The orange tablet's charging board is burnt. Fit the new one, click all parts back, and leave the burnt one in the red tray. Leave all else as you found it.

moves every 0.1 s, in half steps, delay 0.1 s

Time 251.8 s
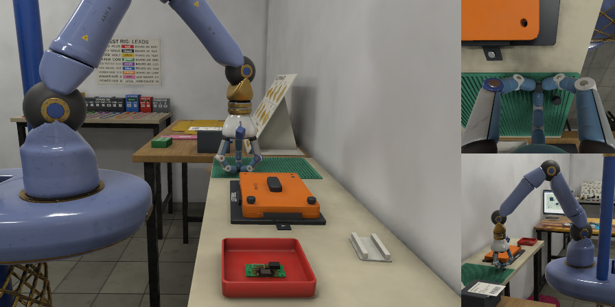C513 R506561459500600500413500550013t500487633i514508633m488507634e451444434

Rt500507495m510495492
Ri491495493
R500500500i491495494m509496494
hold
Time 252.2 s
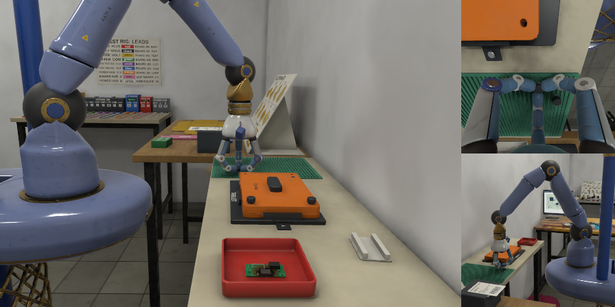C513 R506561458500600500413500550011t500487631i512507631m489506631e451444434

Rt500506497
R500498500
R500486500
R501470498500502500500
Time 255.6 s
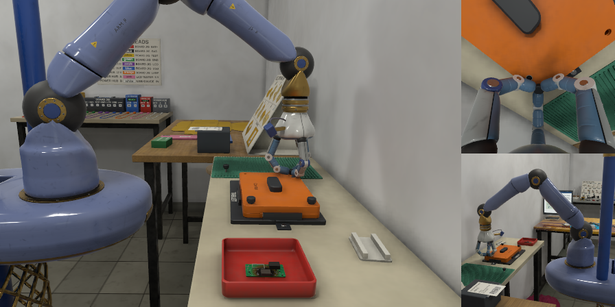C513 R537558438501600498473503596010t500487631i513506630m490506630e467454433

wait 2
R500504500
R500500500t500507496i490494494m509495495
R500498500t500503498i496498498m503498498
R500496500t500499500i500499500m500500499
Ri501500499m500500499
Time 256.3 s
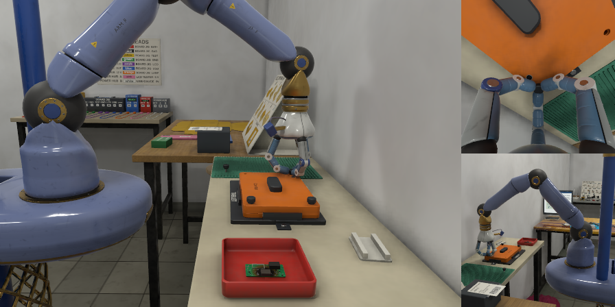C513 R537557438501600497473503596011t500487631i513506631m490506631e467453433

R500496500t500499499i501500499m500500499
R500494500i500500499m500500499
R500490500
R500486500
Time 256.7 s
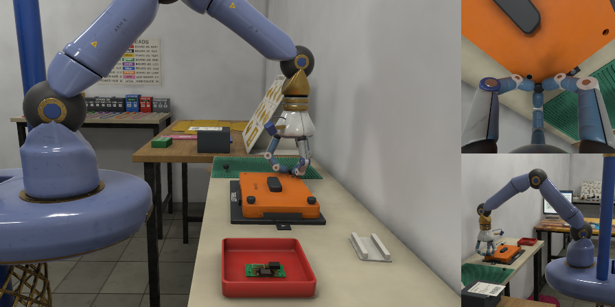C513 R537557438500600497473503596014t500485631i515507631m488507631e466453433

R500484500t500501502i499501502m501500502
R500488500t500503502i497500502m502499502
R500492500
Rt500504501i496498501m504498501
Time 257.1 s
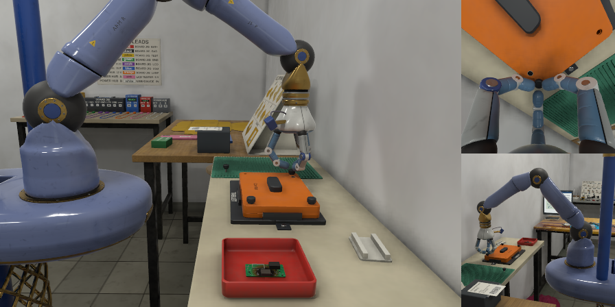C513 R537554438501600498473503596012t500487632i513508632m489506632e465452433

Rt500504500i496498500m504498500
Rt500505500i496497500m504497500
Rt500505500i495497500m505497500
R498502499t500505500i496497500
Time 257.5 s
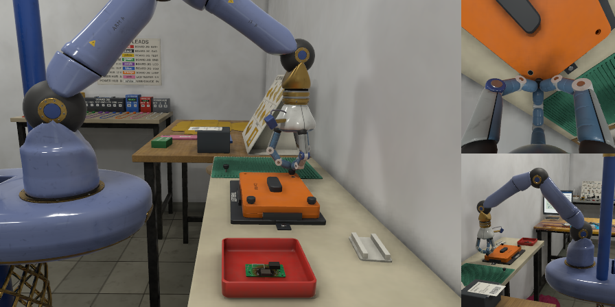C513 R537553438501600498473503596002t500492633i509505633m493504633e465452433

R498504499i495497500
R500506500t500503498i497498498m504497497
R500508500t500504497i495497496m505496496
R501512498
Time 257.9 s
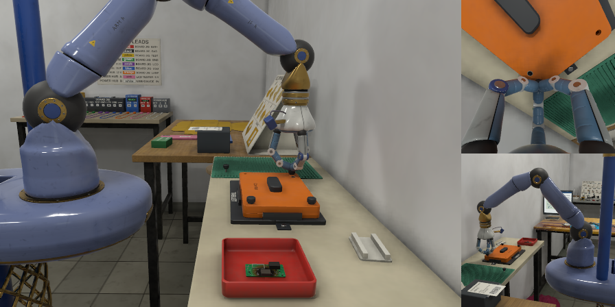C513 R537554438501600498473502596000t500493634i507504634m494504634e465452433

R501514498
R501514498
Rt500503498m505497497
Rt500507496i490495494m511493493
Rt500512492i485492488m516490487
Rt500513491i483490486m518489485
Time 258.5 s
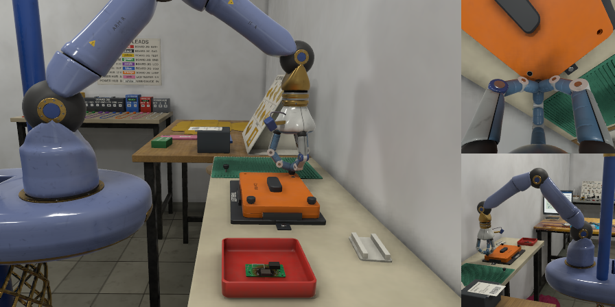C513 R537554438501600498473502596000t500494633i508504633m494504633e466452433

hold
R499508497
R499498497
R494484500500498500500m516489486
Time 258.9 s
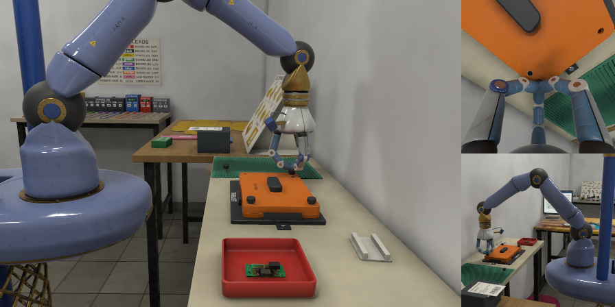C513 R537554438501600498473502596000t500495632i506504632m495504632e466453433

R474472515500486500500t500506494i490494491m510493490
R453468533500474500500t500495499i502501498m498500497
R433478550499462502500t500487500i510506500m489506499
R421492556501454503500t500487501i510507501m489506500
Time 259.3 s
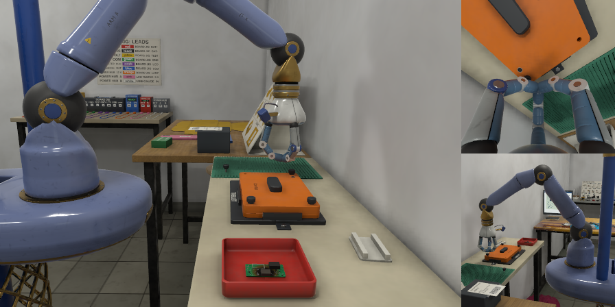C513 R530549442501600498461502592000t500492631i507503631m494504632e460449432

R416498559501452503500
R415500560501452503500
R414500562501450503500t500499500
R417502559501452503500i501500500
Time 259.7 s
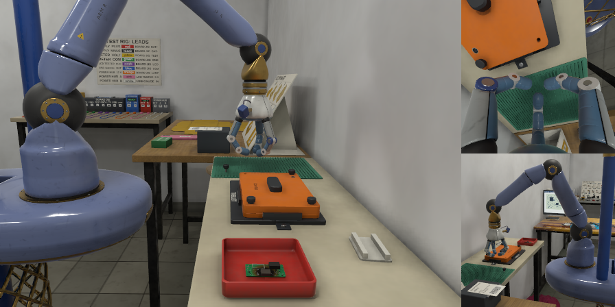C513 R513549455501600499432501573022t500480633i516510633m484509632e450442432

R426514552501456503500
R439528545501464503500
R464534526501480503500
R486530510
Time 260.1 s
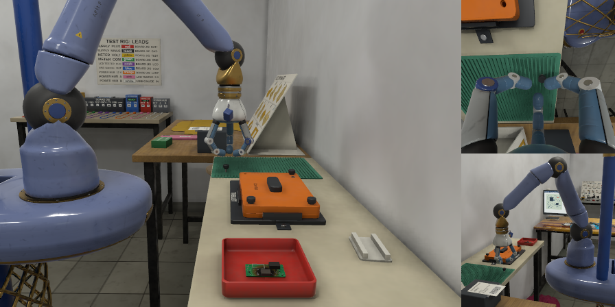C513 R498554465500600499413500550023t500480633i517510633m484509632e444440433

R497520501
R501508498500500500500
R501500498
hold
hold
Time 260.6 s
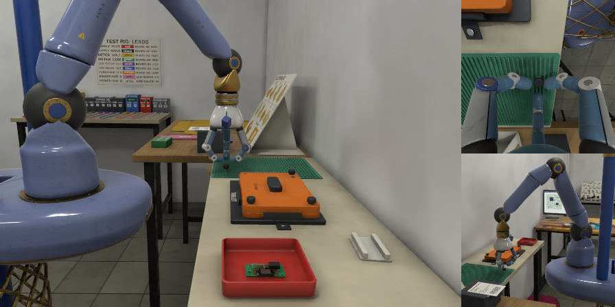C513 R498556465500600500413500550023t500480633i517510633m484509632e445441434

R500512500
R500524500
R500526500
R500522500
hold
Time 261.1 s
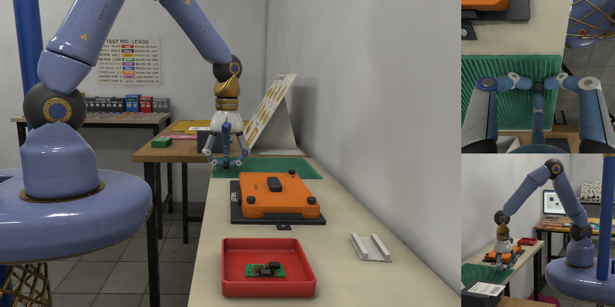C513 R498560465500600500413500550023t500480633i517510633m484509632e447442435

hold
R500500500
Rt500505500i496498500m504498500e496498507
hold
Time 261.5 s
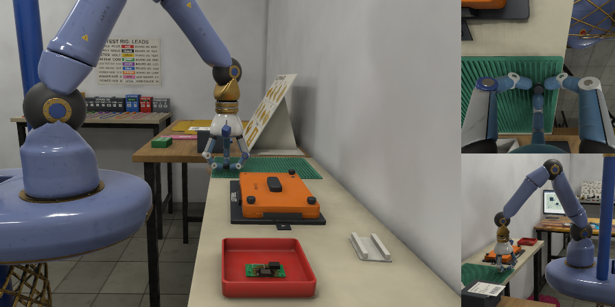C513 R498562465500600500413500550023t500480633i517510633m484509632e448442435

Rt500505500i496498500m504498500
Rt500504500i496497500m504498500
Rt500504500i496497500m504498500
Rt500501498i498499498m502499498
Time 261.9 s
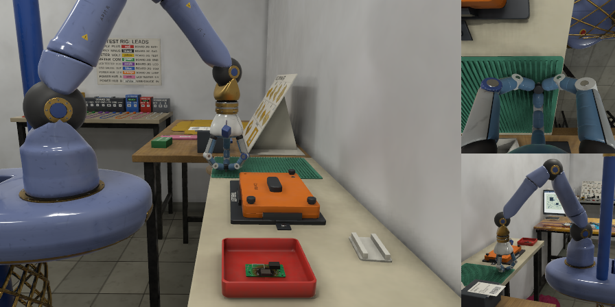C513 R498562465500600500413500550013t500486633i513507633m487507633e447442436

Rt500503497i494497495m506496495
Rt500506494i490494491m510494491
Rt500507495
Ri491495494m509495494
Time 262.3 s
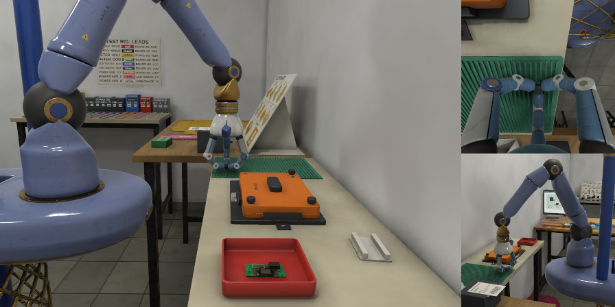C513 R498562465500600500413500550011t500486631i512507631m489506631e447442436

hold
hold
R500486500
R501468498500502500500
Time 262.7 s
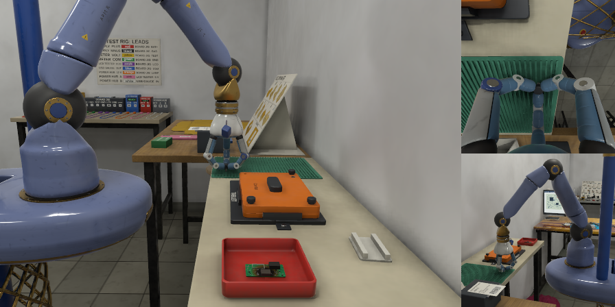C513 R498562465500600500413500550011t500487631i512507631m489507631e447442436

R504446487500516500500
R511434474500534500500
R518448459502554501500
R522472446500570500500
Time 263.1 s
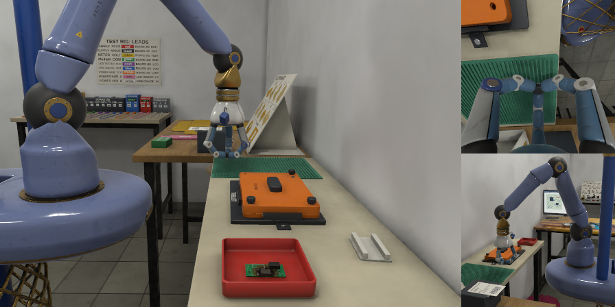C513 R499552463500600500420500560011t500487631i512507631m489507631e442439433

R526492441500578500500
R526498441500580500500
R526500441500578500500
R526500441500578500500
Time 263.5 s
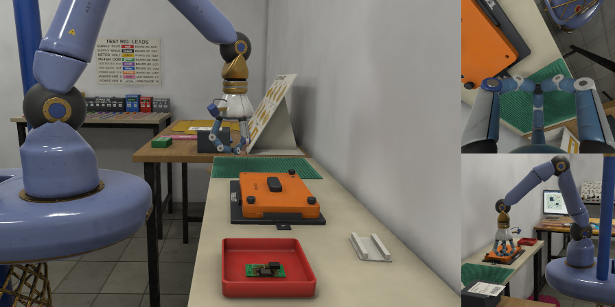C513 R504548450500600500468500595011t500487631i512507631m489507631e441438429

R524504440500578500500
R523510444500572500500
R516520463500548500500
R507526485498520499500
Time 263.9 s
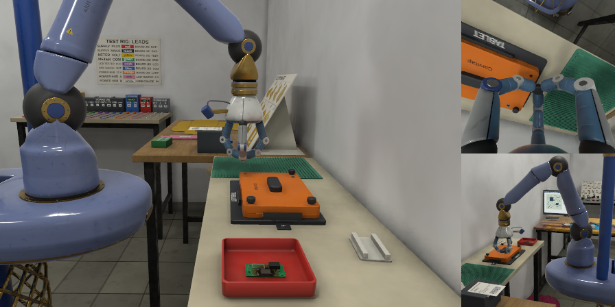C513 R508549440500600501516499599011t500487631i512507631m489507631e443439428

R501518496498504499500
hold
R500500500500500500500
hold
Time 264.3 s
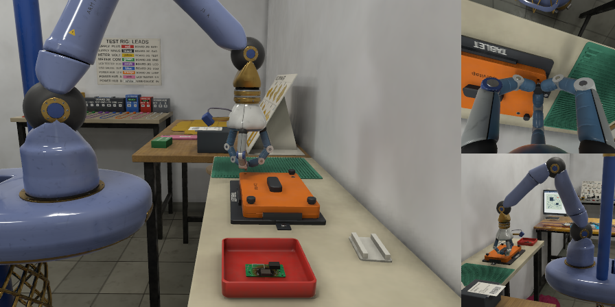C513 R509553437500600500525500597011t500487631i512507631m489507631e446440429

hold
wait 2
R500506500t500509495i487493491m512492491
R498514499497500501500t500509494i486493490m513492490
R498516499
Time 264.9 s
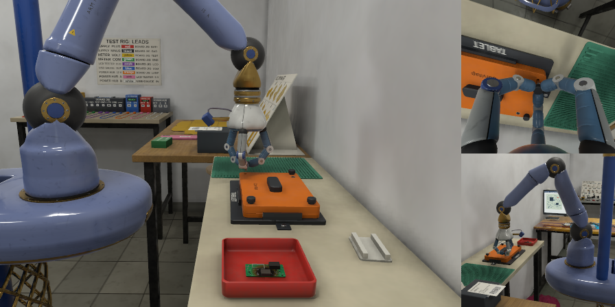C513 R509554438500600500525500597010t500487631i511507631m489506631e447441430

R500514500498500499500m514492490
R500512500
R500514500
R500514500
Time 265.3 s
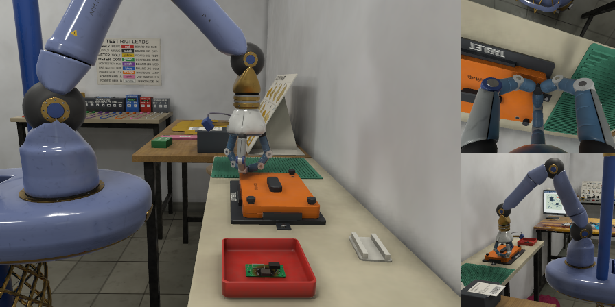C513 R509556437500600498525502597010t500487631i511507631m489506631e448441430

R500514500
R500516500i489492492
R500516500
R500512500
